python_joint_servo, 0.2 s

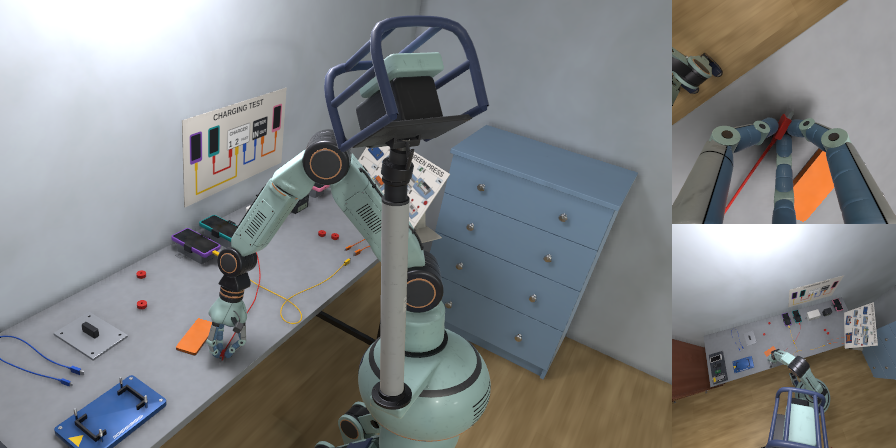R joints -30 27 118 26 24 -21, 329 286 18, -6 27 -96, 89 44 7, 11, tips 0 -16 147, 10 7 147, -10 6 147. Torso joints 229. Base. Camera -420 1078 1072, 43 -74 -51, -82 -56 11
arm.servo_j([-0.528, 0.480, 2.055, 0.460, 0.417, -0.369])
arm.gripper.move(0.011)
arm.move_thumb(0.000, -0.016, 0.147)
arm.move_index(0.010, 0.007, 0.147)
arm.move_middle(-0.010, 0.006, 0.147)
torso.move(0.229)
base.move(0.000, 0.000, 0.000)

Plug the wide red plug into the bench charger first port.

arm.servo_j([-0.528, 0.483, 2.054, 0.461, 0.416, -0.371])
arm.gripper.move(0.006)
arm.move_thumb(0.000, -0.017, 0.147)
arm.move_index(0.005, 0.004, 0.147)
arm.move_middle(-0.010, 0.006, 0.146)
